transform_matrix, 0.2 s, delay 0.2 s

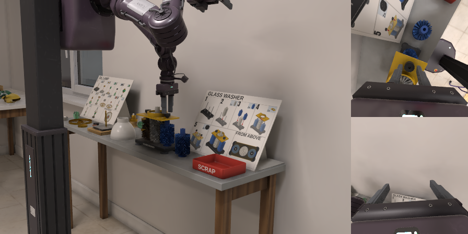R 474 -282 1358, 92 23 -32, 26 -96 5, 110. L 444 -22 926, 0 0 -100, -96 -29 0, 38. Base. Camera -641 -1403 1221, 62 76 -18, 77 -63 1
right matrix: 0.300 0.260 0.918 0.474 0.129 -0.964 0.231 -0.282 0.945 0.049 -0.323 1.358; gripper: 0.110
left matrix: 0.292 -0.956 0.001 0.444 -0.956 -0.292 0.001 -0.022 0.000 -0.001 -1.000 0.926; gripper: 0.038
base: 0.000 0.000 0.000

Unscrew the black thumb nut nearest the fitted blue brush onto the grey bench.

right matrix: 0.299 0.261 0.918 0.474 0.131 -0.964 0.231 -0.282 0.945 0.051 -0.323 1.357
left matrix: -0.489 -0.872 0.000 0.444 -0.872 0.489 0.001 -0.022 -0.001 0.001 -1.000 0.922
